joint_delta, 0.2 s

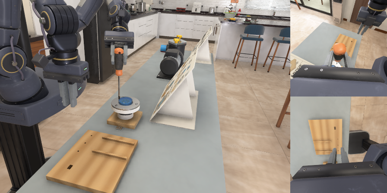R joints -67 29 -91 120 12 53 61, 339 -285 202, -1 0 -100, -100 0 1, 13. L joints 16 28 49 117 -4 18 -48, 413 -58 272, 22 -74 -63, -96 -29 0, 32. Torso joints 534. Base. Camera 649 -769 486, -16 89 -43, 98 20 5

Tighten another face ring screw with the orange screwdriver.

R502500502499501500500500 L388458388563498385597490 B500500500
